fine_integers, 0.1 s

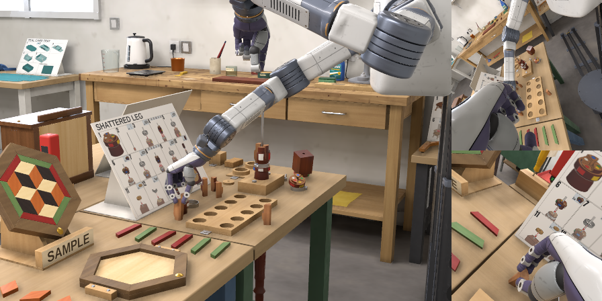R 645 29 45, 2 19 -98, 99 -14 0, 9, tips 15 32 124, 23 54 125, 6 59 126, -10 40 62, -21 39 56. L 400 331 434, 0 0 -100, 3 100 0, 23, tips 16 -21 107, 17 -73 108, 6 -44 74, -10 -40 66, -21 -39 59. Base. Camera 280 1686 587, 14 -96 -23, -99 -14 0
64539,2922,4517,-22678,-19705,-2160,918,1485,3203,12423,2318,5387,12528,641,5855,12569,-961,4005,6185,-2081,3931,5624,40032,33063,43447,-445,-31408,-6,2267,1621,-2085,10670,1679,-7335,10755,600,-4369,7439,-996,-4030,6584,-2120,-3896,5930,0,0,0

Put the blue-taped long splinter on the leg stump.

64540,2934,4513,-22675,-19705,-2162,0,1587,3796,12322,2320,5084,12428,641,5352,12367,-959,4103,5944,-2089,4033,5394,40037,33065,43446,-445,-31408,-5,2255,1658,-2039,10584,1684,-7324,10750,665,-4386,7391,-1006,-4023,6561,-2088,-3898,5934,-1,-2,0
